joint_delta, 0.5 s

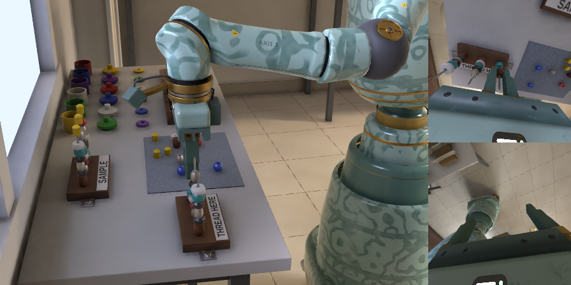R joints 2 120 20 136 -88 90 -157, 334 -307 277, 0 0 -100, 0 -100 0, 110. L joints 53 54 -27 68 100 -123 46, 521 526 80, 0 0 -100, 12 -99 0, 14. Torso joints 282. Camera 501 1329 520, -2 -90 -44, -100 2 -1

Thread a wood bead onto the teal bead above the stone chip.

L483492503491470535475486
